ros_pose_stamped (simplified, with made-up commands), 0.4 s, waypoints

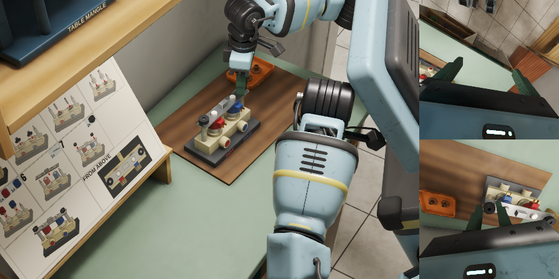R 549 -283 136, 0 0 -100, -7 100 0, 30. L 331 155 301, 0 0 -100, 0 100 0, 110. Base. Camera 320 846 1110, 19 -68 -71, -97 -26 -1
right_pose: {position: {x: 0.5494, y: -0.2830, z: 0.1363}, orientation: {x: 0.035, y: -0.999, z: 0.000, w: 0.002}}
right_gripper: {position: 0.0300}
left_pose: {position: {x: 0.3309, y: 0.1555, z: 0.3005}, orientation: {x: 0.000, y: 1.000, z: 0.000, w: 0.000}}
left_gripper: {position: 0.1100}
base: {forward: 0.0000, left: 0.0000, turn_left: 0.000}

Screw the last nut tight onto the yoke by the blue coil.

right_pose: {position: {x: 0.5495, y: -0.2830, z: 0.1359}, orientation: {x: 0.036, y: -0.999, z: 0.000, w: 0.002}}
right_gripper: {position: 0.0190}
left_pose: {position: {x: 0.3310, y: 0.1554, z: 0.3006}, orientation: {x: 0.000, y: 1.000, z: 0.000, w: 0.000}}
base: {forward: -0.0001, left: -0.0002, turn_left: 0.000}
